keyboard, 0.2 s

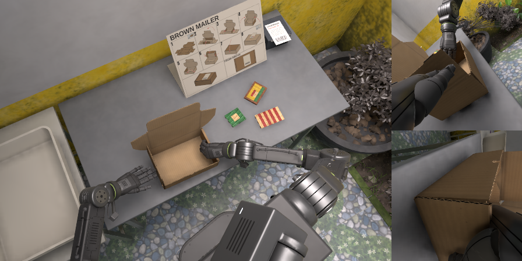R 47 1241 401, -25 74 62, -92 1 -38, 3, tips 8 32 102, 16 48 102, 3 48 104, -10 48 102, -23 48 91. L -219 1162 217, 8 100 6, -79 10 -60, 26, tips 47 -87 63, 22 -121 81, 4 -129 85, -15 -119 85, -33 -103 72. Base. Camera 2050, 0 93 36, 100 0 0

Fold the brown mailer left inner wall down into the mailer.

R> i1 l2 x3 L> little 0 0 -1
